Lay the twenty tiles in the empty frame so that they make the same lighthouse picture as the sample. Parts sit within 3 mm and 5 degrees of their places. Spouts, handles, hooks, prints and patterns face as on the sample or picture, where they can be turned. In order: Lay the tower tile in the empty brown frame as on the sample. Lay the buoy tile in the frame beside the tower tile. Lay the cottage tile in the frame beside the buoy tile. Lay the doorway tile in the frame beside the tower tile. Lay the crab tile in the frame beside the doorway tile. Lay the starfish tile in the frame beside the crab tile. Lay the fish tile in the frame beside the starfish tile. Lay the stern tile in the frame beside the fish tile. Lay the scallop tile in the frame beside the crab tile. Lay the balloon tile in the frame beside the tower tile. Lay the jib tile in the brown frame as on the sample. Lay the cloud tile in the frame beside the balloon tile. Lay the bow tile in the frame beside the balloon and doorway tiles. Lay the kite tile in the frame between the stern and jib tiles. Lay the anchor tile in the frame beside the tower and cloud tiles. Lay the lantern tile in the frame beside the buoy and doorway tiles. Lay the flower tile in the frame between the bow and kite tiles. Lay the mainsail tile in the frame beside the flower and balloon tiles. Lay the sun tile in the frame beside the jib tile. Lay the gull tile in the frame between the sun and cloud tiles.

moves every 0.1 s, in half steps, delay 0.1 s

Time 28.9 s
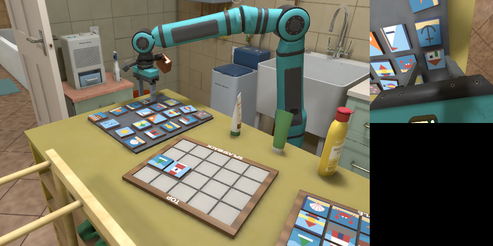C528 R460618527500600499429500570066

hold
hold
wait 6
R505496498
hold
hold
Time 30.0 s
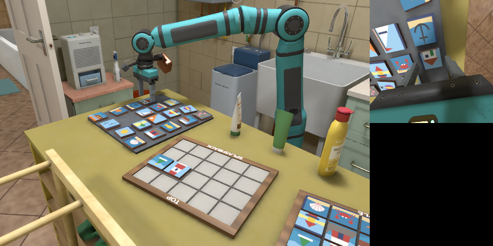C528 R459618529500600500430500572066

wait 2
R503508499
R504518499
R504524499
R504522499
R503516499
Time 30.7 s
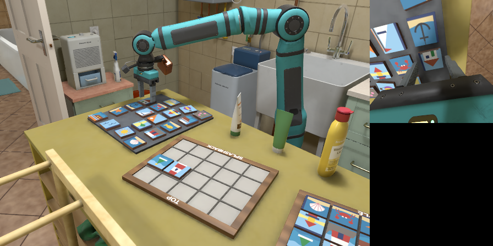C528 R460621529500600500430500572066

hold
hold
R502500501
R502500501500500500480
hold
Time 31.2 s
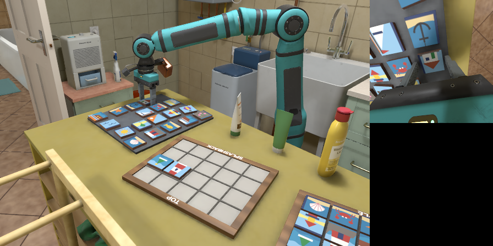C528 R460623529500600500430500572066

hold
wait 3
R503482499500500500490
R503466497
R505454491500494500500
R507452481500484500500
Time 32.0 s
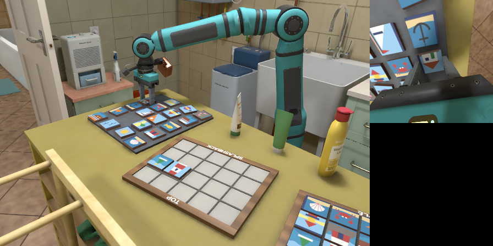C528 R460622529500600500430500572054

R509456456500466500500
R511464432500446500500
R514470403500424500500
R517476383500408500500
R518484369500396500500
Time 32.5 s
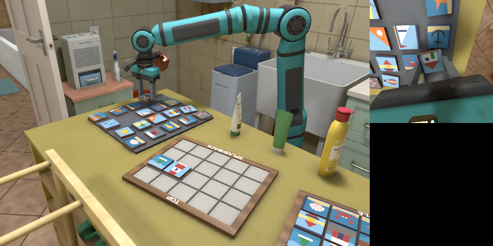C528 R461614520500600500416500554054

R518490362498392499500
R519494360498390499500
R519496360498390499500
R521496359497390501500
R521498359497390501500
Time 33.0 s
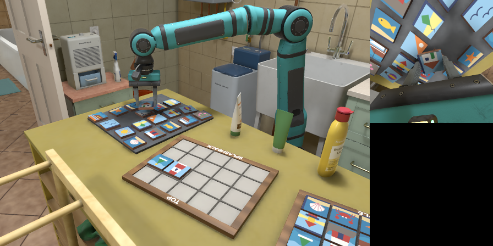C528 R463613495501600501401501488054

R521496359497390501500
R520496361498390499500
R519496360498390499500
R519498360498390499500
R519498359498390499500
